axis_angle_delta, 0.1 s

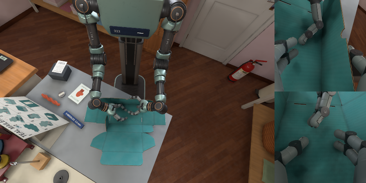R 505 -4 20, 8 83 -56, 99 0 14, 46, tips 0 -30 144, 12 33 146, -12 33 146. L 447 34 57, -23 -79 -57, -93 0 38, 86, tips 0 54 145, 12 -49 146, -12 -49 146. Base. Camera 755 36 914, -44 4 -90, -4 100 7

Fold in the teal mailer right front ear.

right position: -0.3 -0.2 -1.9; rotation: -0.99 -0.01 -0.10 1.6; gripper: 5.0; thumb: 0.0 -0.4 0.2; index: 0.0 0.0 0.0; middle: 0.0 0.0 0.1
left position: 0.2 0.0 -1.7; rotation: 0.16 0.99 -0.02 1.9; gripper: 8.7; thumb: 0.0 0.0 0.0; index: 0.0 -0.1 0.0; middle: 0.0 -0.1 0.0
base: 0.0 0.0 0.0
